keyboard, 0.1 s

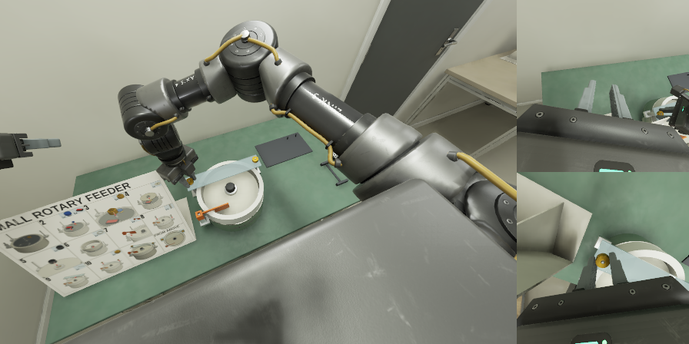R -235 505 302, 0 100 0, 44 0 90, 24. L -517 309 292, -1 68 73, 100 0 1, 27. Base. Camera 1477, 0 83 56, 100 0 0

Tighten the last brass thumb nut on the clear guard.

R> x23
